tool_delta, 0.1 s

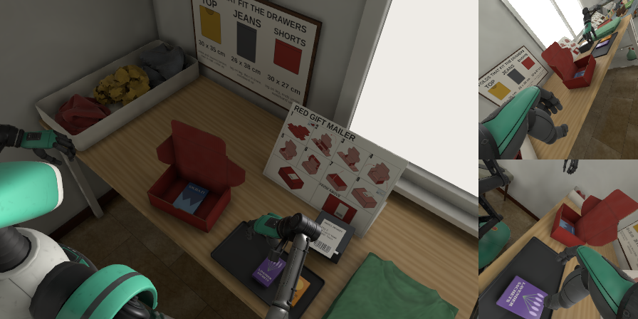R 79 975 513, -1 100 1, -76 -1 65, 76, tips 15 2 125, 24 92 126, 6 93 126, -10 40 66, -22 39 59. L -569 898 773, 33 94 7, -92 34 -18, 30, tips 15 -24 124, 21 -69 125, 4 -69 125, -12 -70 122, -27 -72 109. Base. Camera 1854, 1 76 65, 100 -1 0

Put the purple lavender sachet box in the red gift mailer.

R518457504501501503501t500500500i500500500m500500500r500500501l500500500 L500500500500500500501t500499500i500500500m500500499r500500500l500500499
